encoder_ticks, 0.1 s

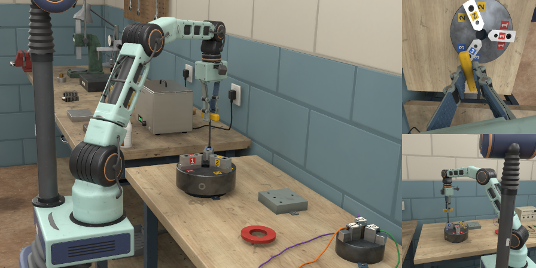R joints -38 28 -4 67 2 84 106, 483 318 242, 1 0 -100, -95 -31 -1, 16. Torso joints 293. Base. Camera -259 -1382 690, 37 89 -27, 93 -38 3
1621,2368,2005,2811,2066,3009,3255,16,293,0,0,2048

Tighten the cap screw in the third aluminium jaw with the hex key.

1584,2370,1947,2809,2095,3011,3553,0,293,0,0,2048
